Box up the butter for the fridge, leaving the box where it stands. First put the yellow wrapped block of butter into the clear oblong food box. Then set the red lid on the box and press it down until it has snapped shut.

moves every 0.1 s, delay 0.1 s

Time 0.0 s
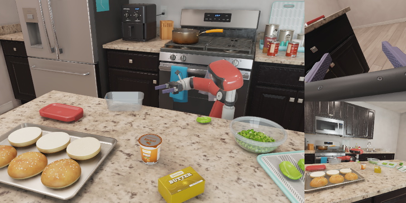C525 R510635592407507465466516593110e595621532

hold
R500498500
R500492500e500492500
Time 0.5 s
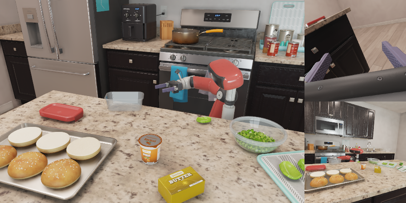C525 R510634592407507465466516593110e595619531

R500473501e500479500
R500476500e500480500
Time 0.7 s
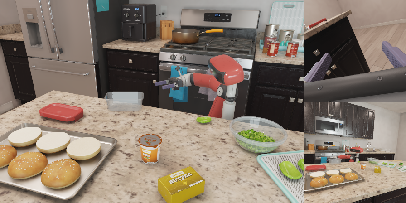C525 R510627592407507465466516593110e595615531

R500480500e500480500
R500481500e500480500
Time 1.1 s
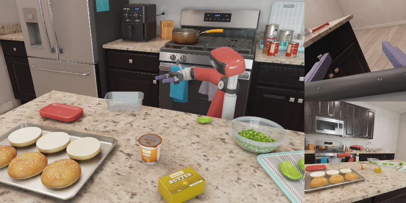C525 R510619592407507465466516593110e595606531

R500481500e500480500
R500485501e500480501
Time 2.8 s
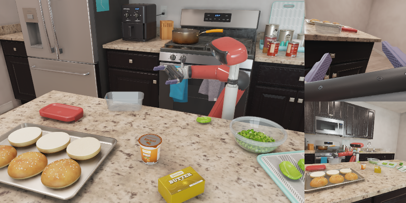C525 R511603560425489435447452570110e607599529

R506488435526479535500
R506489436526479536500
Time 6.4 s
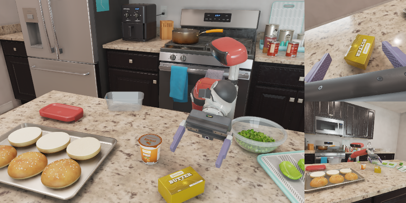C525 R527594372453543423414499552110e556604498

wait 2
R499499503
R498499503
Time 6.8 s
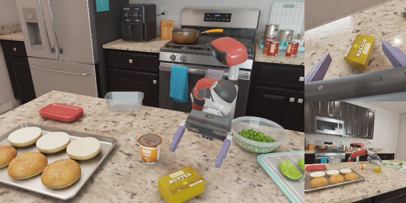C525 R527594372453543423414500552110e556604498

hold
hold
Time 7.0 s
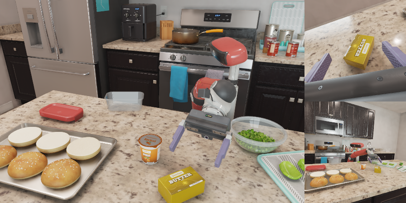C525 R526594372453543423414500552110e556604498

hold
R499505498499503500500
R497512494499506500500
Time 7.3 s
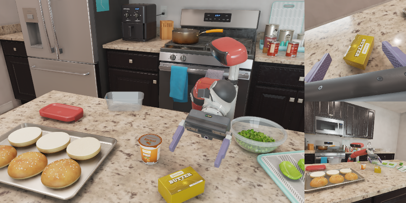C525 R526594372453543423414500552110e556604498

R494519488500505500500
R490522486500503500500
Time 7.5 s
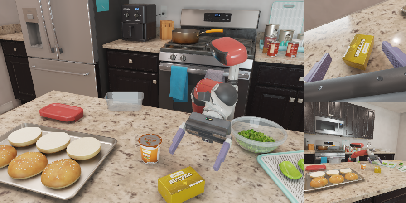C525 R526596371450542424417500555110e557604497

R490520487500502500500
R492516490
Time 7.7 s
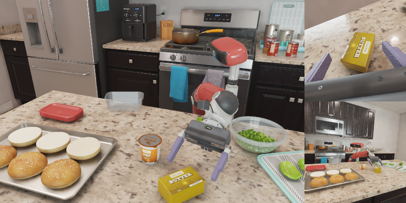C525 R524600368448542426418500557110e556606494

R496508495
hold
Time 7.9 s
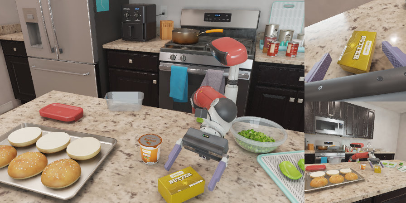C525 R522605365447543426419500558110e555608491

hold
R499499502500500500460
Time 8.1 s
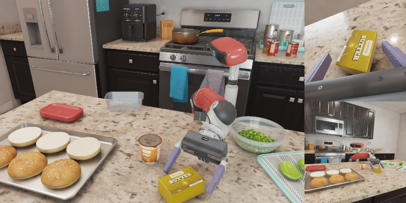C525 R522606364447543426419500558110e555608491

R499499501500500500460
R499499501500500500460
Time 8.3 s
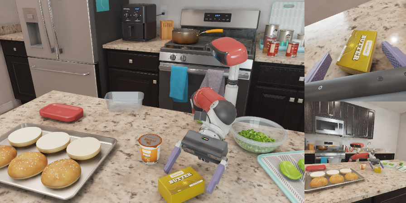C525 R522606364447543426419500558102e555608491

R500499501500500500460
R500499501500500500490
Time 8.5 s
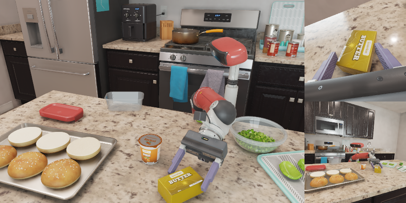C525 R522606364447543426419500558081e555608491

R500500502500500500490
R500500502499500500479
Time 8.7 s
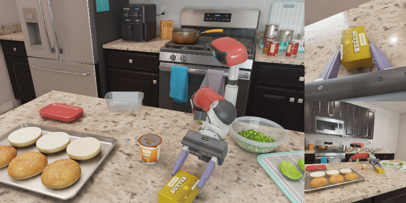C525 R522606364447543427419500558063e555608491

hold
R499499501500500500500
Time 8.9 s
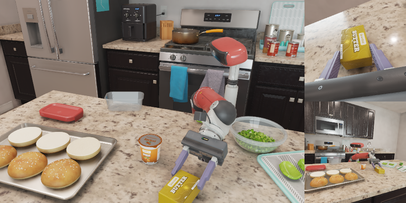C525 R522606364447542426419500558062e555608491

hold
hold
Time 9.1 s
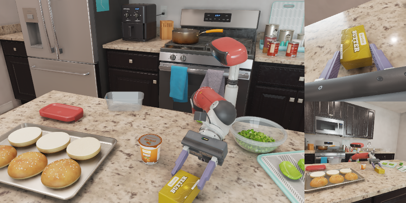C525 R522606364447543426419500558062e555608491

hold
R501491506
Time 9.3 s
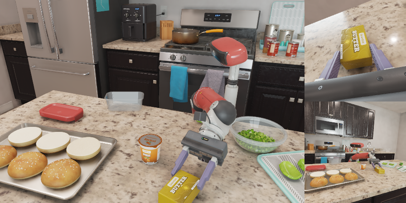C525 R522606364447543427419500558062e555608491

R503485512499499500500
R506484529499498500500
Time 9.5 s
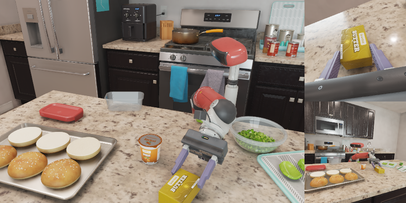C525 R522605365447543427419500558062e555608491

R510490545500496500500
R513491559499495500500
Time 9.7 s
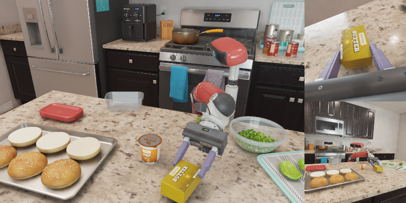C525 R524602372449543425417500556062e556604497

R515494564500495500500
R514496566500496500500
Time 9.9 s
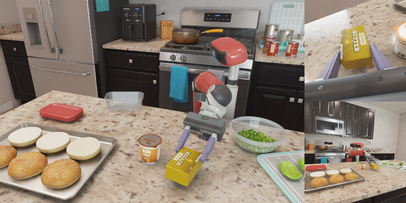C525 R527600386452542423415501553062e559597512

R511496566500497500500
R499497567501502500500
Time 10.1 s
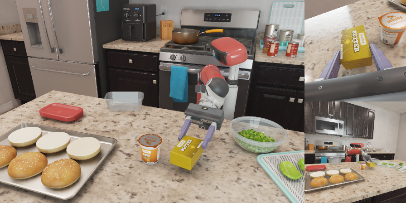C525 R530600400455542421414500550062e568593527

R487498566501509500500
R473501563500515500500
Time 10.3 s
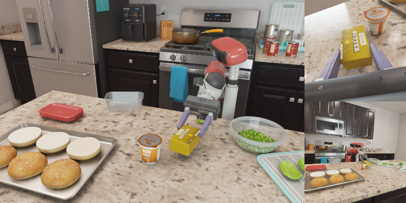C525 R529599414452542423415500553062e579592539

R465502559500519500500
R467505549500518500500
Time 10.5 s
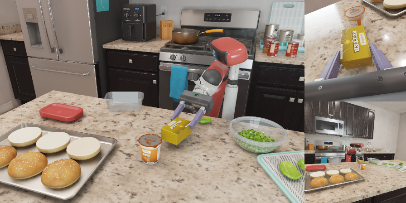C525 R523600428443542429422500563062e587593547

R474507537500514500500
R485510521500508500500
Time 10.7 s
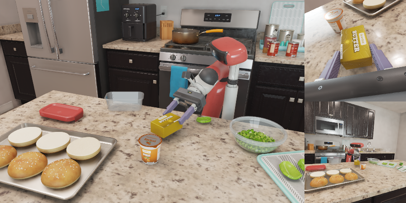C525 R517602437435542437431500572062e592595550

R494512508500503500540
R499508501500501501540
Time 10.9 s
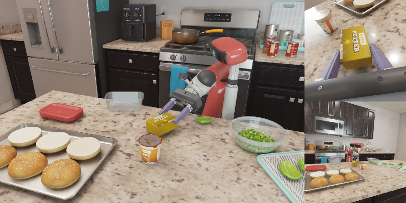C525 R514603440432543440434500575062e594595551

R500502501500500501540
R500499501500500500540
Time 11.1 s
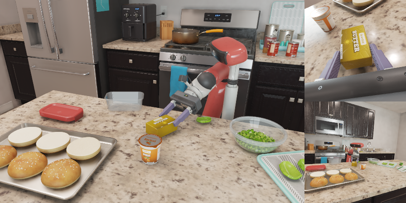C525 R514606440432542440434500575062e595595551

R499499501500500500540
R499500501500500500531
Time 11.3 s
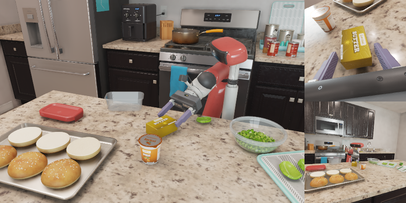C525 R514605440432543440434500575086e595595551

hold
hold
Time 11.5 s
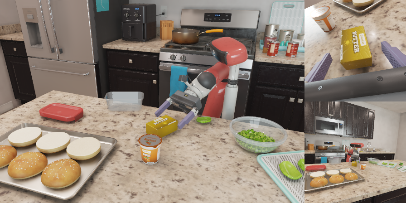C525 R514606440432542440434500575110e595595551

hold
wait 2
R498492501500498500500
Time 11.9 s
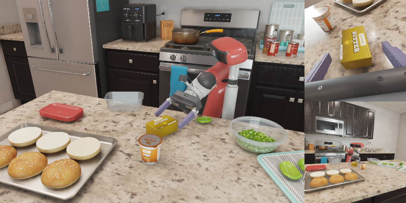C525 R514606440432542440434500575110e595595551

R497483501499496498500
R494478502499498491500
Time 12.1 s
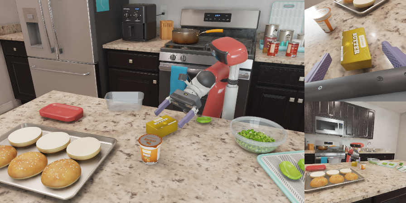C525 R514603440433543439433500574110e594595551

R492478503499502481500
R492484501498507470500
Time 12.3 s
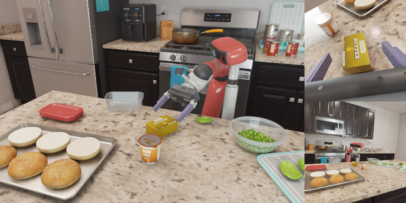C525 R512598441438548438433507574110e591595551

R493491501498512462500
R494494501499516459500
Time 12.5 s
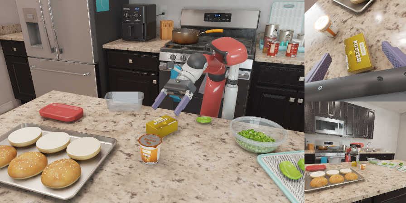C525 R511596441447561441441524577110e584593547

R495496500499518459500
R496498500500520460500
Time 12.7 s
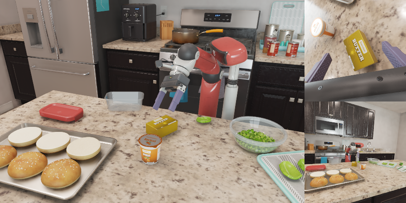C525 R510595441458572445456537582110e575592539

R497499500501522461500
R498501499501523461500
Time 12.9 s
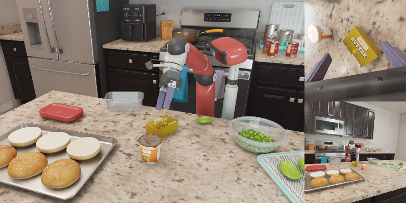C525 R509594440478584451488548587110e566593531

R499503498502524462500
R499503498503525462500
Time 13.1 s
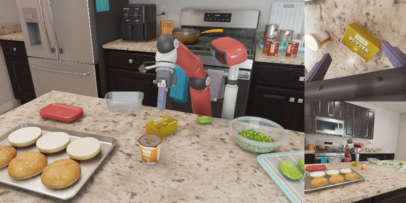C525 R509594440494588454517546587110e556595524

R499503497503525463500
R499502498502523467500
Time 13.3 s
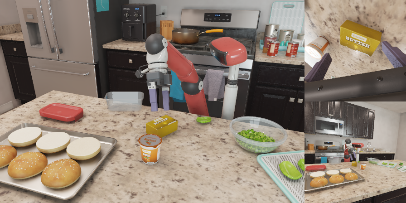C525 R508595439511589455544536582110e547598517

R500501498502519471500
R501499498502514478500
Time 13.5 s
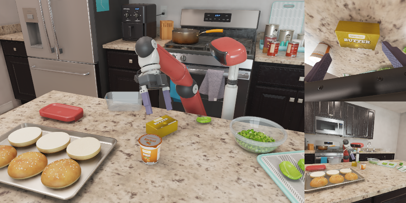C525 R508595438524585453564522573110e541601514

R500500498501509486500
R501500500500504493500
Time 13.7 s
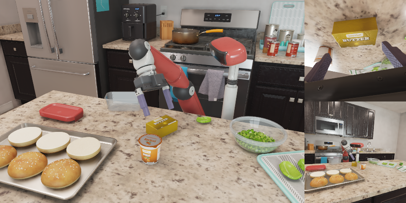C525 R508595438532582452573511567110e537603513

R502499501
R502500500500500500500
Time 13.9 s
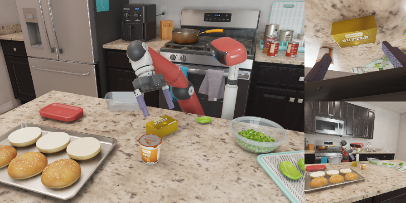C525 R508595438534580451575508566110e537603513

hold
R501499501
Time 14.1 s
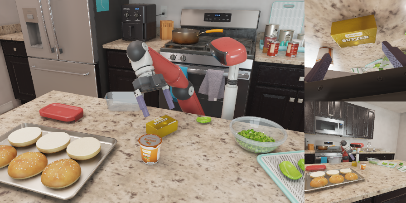C525 R508596438534580451575508566110e537603513

hold
hold
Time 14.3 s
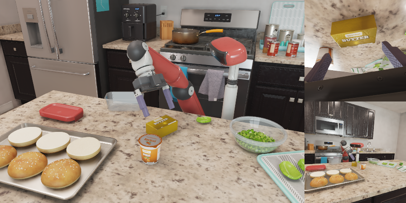C525 R508595438534580451575508566110e537603513

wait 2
R502500501
R503500500
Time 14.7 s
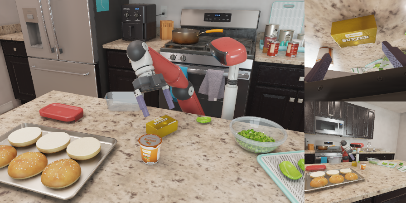C525 R508595438534580451575508566110e536604513

hold
hold
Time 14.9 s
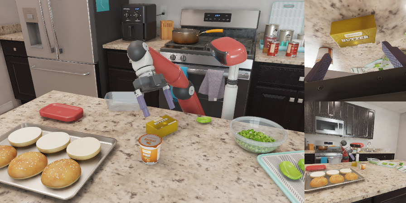C525 R508596437534580451575508566110e537603514

hold
R503505499502500499500
R505511497504500498500
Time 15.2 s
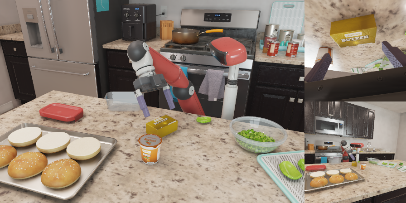C525 R508596437534580451575508566110e537603514

R507519494504501497500
R509524493504501497500
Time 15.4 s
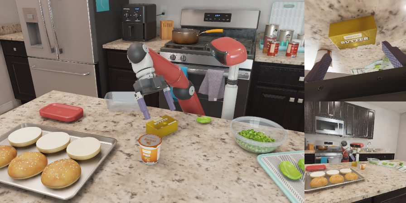C525 R509598437535581454575505566110e537603513

R508522494
R506516495
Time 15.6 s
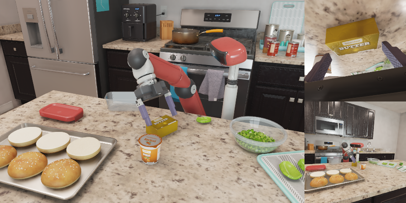C525 R511603435537582456576501565110e540602515

R503508499501500500500
hold
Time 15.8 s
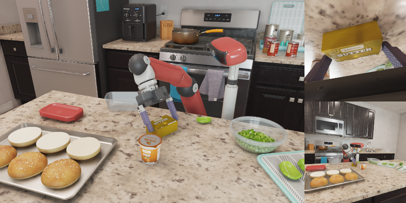C525 R512607433537582456576500565110e542600516

R501500500500500500500
R501499501500500500470
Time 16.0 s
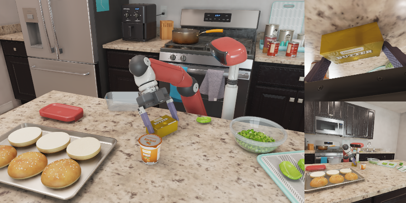C525 R512608433538582457576500566110e542601516

R501499501
hold
